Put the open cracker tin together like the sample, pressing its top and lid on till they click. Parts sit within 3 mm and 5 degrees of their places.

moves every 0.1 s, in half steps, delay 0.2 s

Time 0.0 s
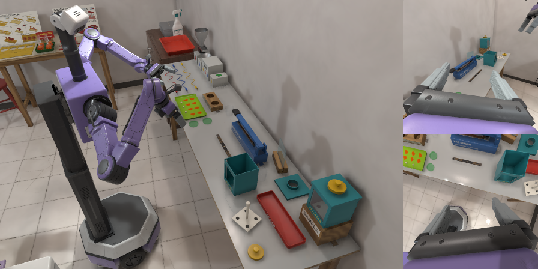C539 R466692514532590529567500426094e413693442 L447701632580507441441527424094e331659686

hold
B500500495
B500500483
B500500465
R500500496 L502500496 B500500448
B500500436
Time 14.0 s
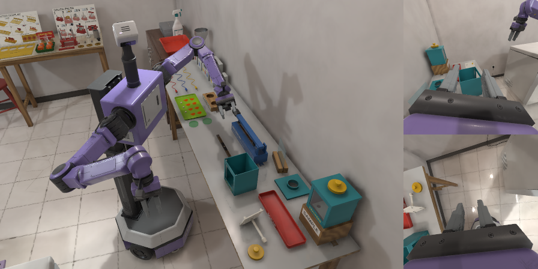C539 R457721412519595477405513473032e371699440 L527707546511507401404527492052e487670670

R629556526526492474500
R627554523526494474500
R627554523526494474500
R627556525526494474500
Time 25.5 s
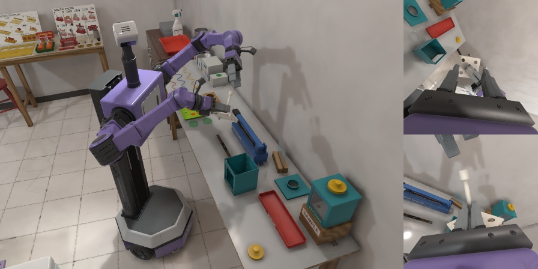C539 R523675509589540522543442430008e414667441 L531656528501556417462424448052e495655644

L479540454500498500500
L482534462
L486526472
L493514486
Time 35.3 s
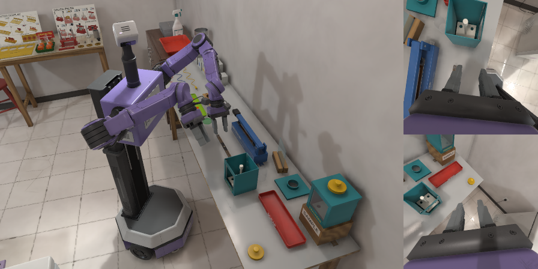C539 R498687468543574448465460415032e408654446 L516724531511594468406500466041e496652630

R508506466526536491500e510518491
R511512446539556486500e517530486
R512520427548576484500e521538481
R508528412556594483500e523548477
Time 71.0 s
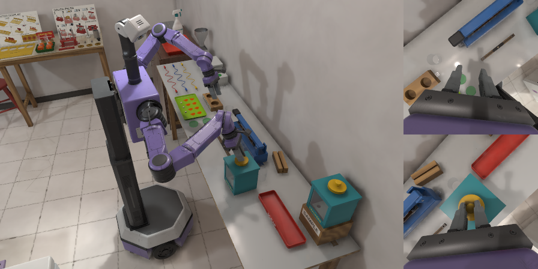C539 R539736499539591487470499405034e457699449 L515724613529594482449500414041e437653677

hold
R500496500
R500476500
R498452495
R488436468
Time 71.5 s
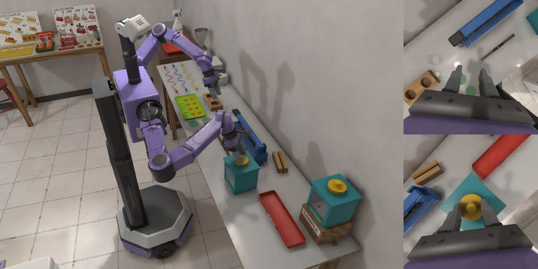C539 R539736499539591487471499404046e457699449 L515724613529594482449500414041e437653677

R475434437
R463448410
R459462399
R462478407
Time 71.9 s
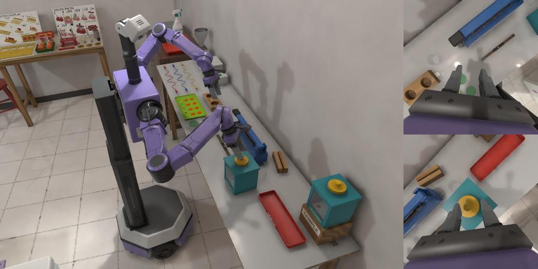C539 R537726492540591487471499404046e451701448 L515724614529594482449499414041e437653677

R471488426
R483496458
R493498482
hold
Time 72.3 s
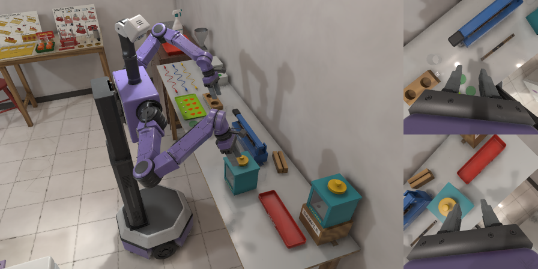C539 R530722477540591487471499404046e440706448 L515723613529594482449500414041e437653677

R500500500500502500500
hold
hold
hold
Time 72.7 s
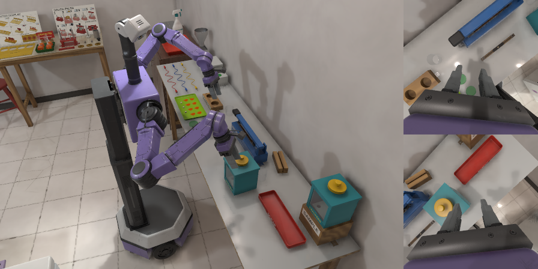C539 R530721475540591487470499405046e440706448 L515724614529594482449499414041e437653677

hold
hold
hold
hold
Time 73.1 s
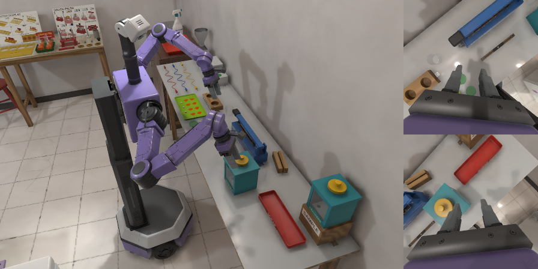C539 R530721475540591487470499405046e440706448 L515724613529594482449500414041e437653677

hold
hold
hold
hold
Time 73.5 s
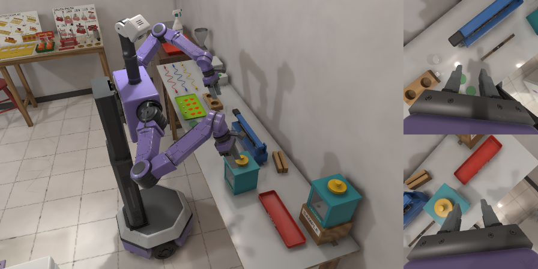C539 R530721475540591487470499405046e440706448 L515724613529594482449500414041e437653677

done
